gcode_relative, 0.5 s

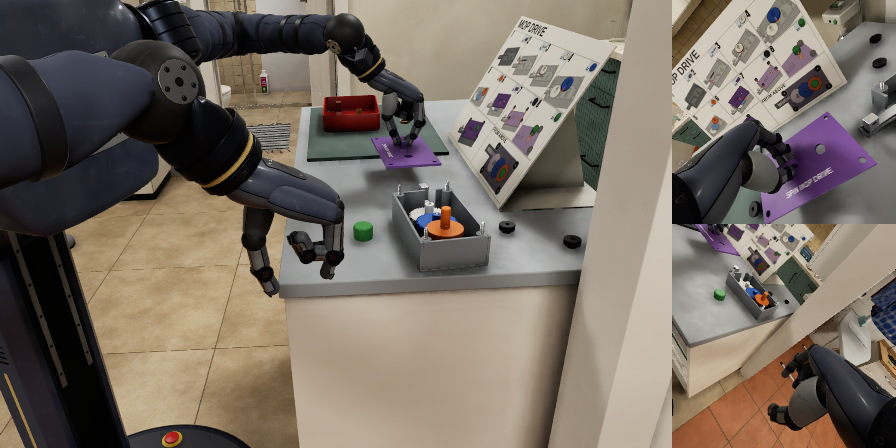R 451 -107 1006, 0 0 -100, 69 72 0, 27, tips 15 17 124, 15 75 125, 6 43 74, -10 41 66, -21 39 59. L 403 474 959, 0 0 -100, -89 -45 0, 4, tips 15 -37 124, 25 -56 125, 7 -56 126, -10 -41 58, -21 -40 53. Base. Camera 656 -509 1286, -34 83 -45, 93 36 -4

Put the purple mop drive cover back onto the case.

T1 G91 G1 X0.0 Y0.0 Z0.0 A0.0 B0.0 C0.0 S26.6
T2 G91 G1 X62.8 Y-97.3 Z42.5 A-0.1 B-0.2 C0.6 S0.0
T2 M100 (thumb) 0.9 0.4 -0.3
T2 M100 (ring) -0.5 -1.3 -1.0
T2 M100 (little) -0.5 -1.0 -0.7
